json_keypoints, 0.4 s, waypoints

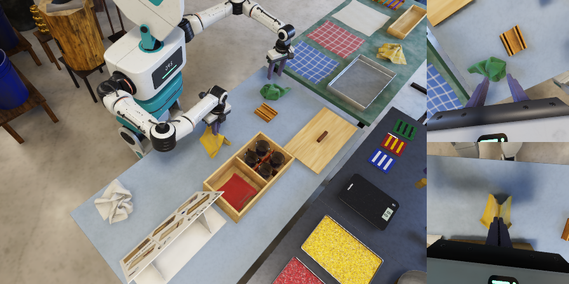R 395 -7 108, 1 0 -100, 30 95 0, 3. L 482 447 157, 1 0 -100, -53 -85 0, 52. Base. Camera 757 -686 1211, -26 48 -84, 85 53 4
{"right": {"points": [394.8, -6.9, 228.5, 392.0, -17.9, 108.5, 398.8, 3.6, 108.5]}, "left": {"points": [480.9, 447.8, 277.1, 462.5, 416.9, 157.0, 500.9, 477.8, 157.1]}, "base": [0.0, 0.0, 0.000]}

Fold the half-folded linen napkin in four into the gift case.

{"right": {"points": [395.9, -7.9, 284.3, 392.7, -17.7, 164.3, 399.4, 1.2, 164.3]}, "left": {"points": [480.9, 447.6, 276.8, 462.5, 416.7, 156.8, 500.9, 477.6, 156.9]}}
